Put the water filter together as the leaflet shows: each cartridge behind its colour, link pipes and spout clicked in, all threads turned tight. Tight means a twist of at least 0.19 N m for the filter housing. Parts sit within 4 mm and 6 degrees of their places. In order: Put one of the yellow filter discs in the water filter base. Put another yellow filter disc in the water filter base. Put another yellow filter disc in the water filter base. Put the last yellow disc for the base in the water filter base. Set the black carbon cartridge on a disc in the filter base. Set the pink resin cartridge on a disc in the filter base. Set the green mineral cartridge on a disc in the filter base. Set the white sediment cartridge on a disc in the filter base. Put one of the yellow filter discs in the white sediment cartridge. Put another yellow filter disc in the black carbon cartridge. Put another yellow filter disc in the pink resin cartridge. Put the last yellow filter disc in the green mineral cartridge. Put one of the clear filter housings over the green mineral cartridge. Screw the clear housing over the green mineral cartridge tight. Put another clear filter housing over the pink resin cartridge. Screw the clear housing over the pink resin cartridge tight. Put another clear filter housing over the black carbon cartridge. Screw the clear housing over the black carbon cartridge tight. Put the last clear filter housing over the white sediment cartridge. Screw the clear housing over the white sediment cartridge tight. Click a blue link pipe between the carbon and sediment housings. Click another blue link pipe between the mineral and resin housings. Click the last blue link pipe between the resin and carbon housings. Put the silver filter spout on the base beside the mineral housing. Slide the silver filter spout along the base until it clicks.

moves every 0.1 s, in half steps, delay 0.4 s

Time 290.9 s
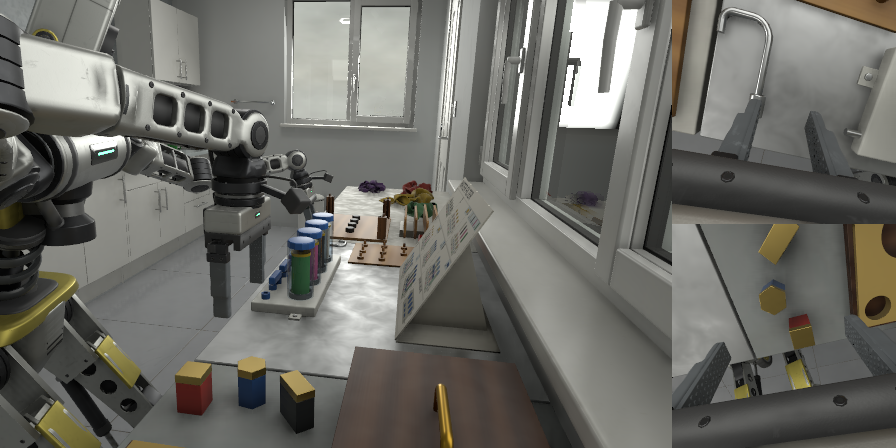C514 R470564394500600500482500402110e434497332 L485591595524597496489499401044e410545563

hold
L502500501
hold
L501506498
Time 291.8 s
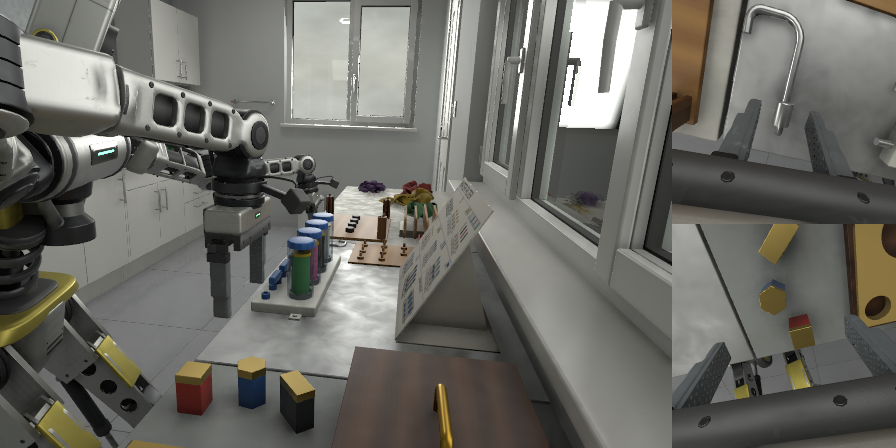C514 R470564394500600500482500402110e434497332 L486596599521598498489500401044e414544561

L500510500
hold
hold
L500500500500500500460
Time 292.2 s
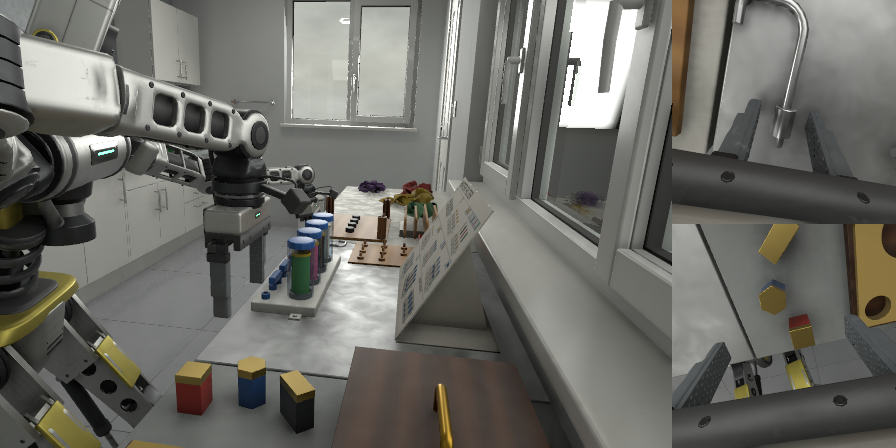C514 R470564394500600500482500402110e434497332 L486604599521598497488500401044e415547559

L500500500500500500460
L500500500500500500460
L500500500500500500491
L500500500500500500491
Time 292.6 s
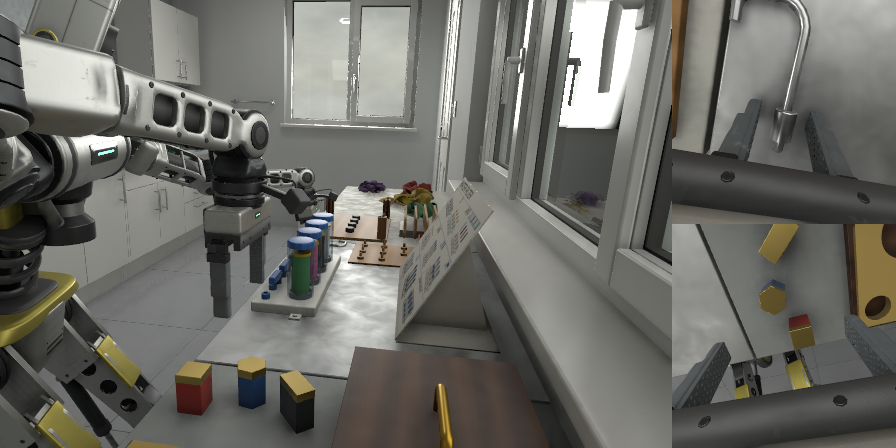C514 R470564394500600500482500402110e434497332 L486606599521598497488500401044e415547559

L500500500500500500491
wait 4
L498470499
L499440493501500498500
L498426470499500493500
L495432444497502487500
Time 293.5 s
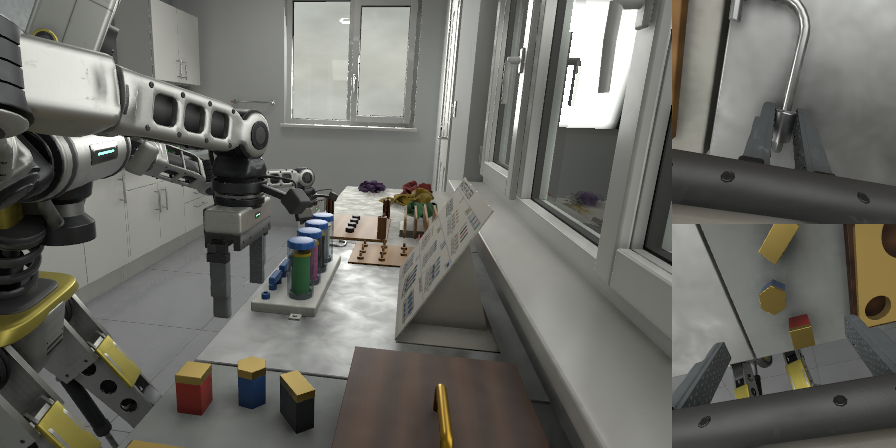C514 R470564394500600500482500402110e434497332 L486606599521598497488500401019e415548559

L494434425498504483500
L492432415496504478500
L494432411494506472500e424486526
L494430411492506467500
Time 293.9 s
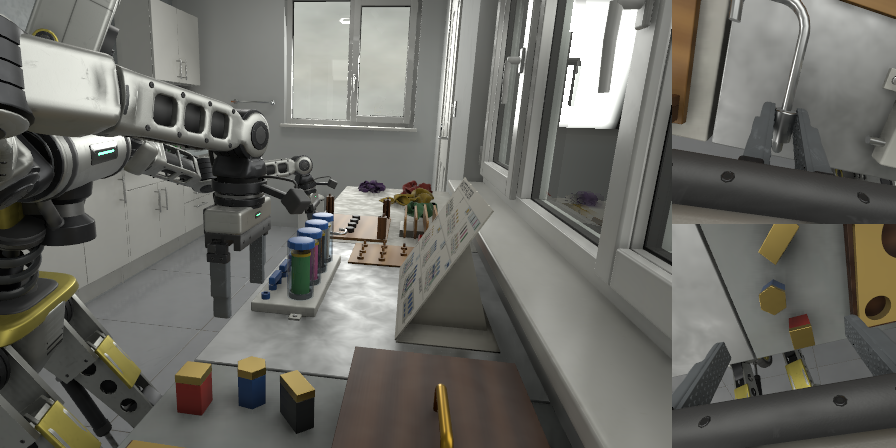C514 R470564394500600500482500402110e434497332 L485594595524597498488500401019e410547562

L495430410491506466500
L497430411492508464500
L498438409492508464500
L496450408490508463500e449496503
